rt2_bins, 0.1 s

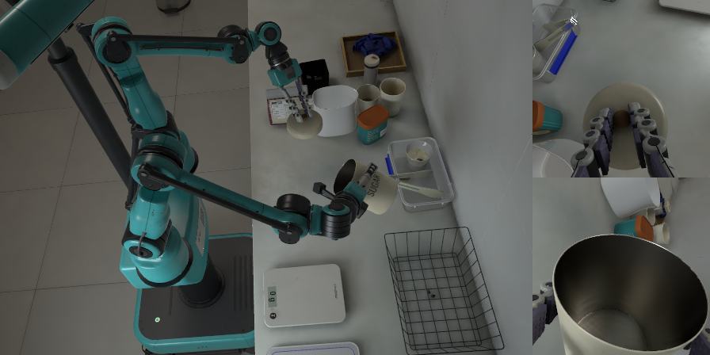R 614 -80 201, 34 76 -55, 59 28 76, 103. L 479 177 215, 30 -49 -82, -85 -53 0, 19. Camera 468 -854 1345, -8 58 -81, 99 -3 -12

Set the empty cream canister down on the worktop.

0 124 136 126 136 140 120 49 128 128 128 128 128 128 255
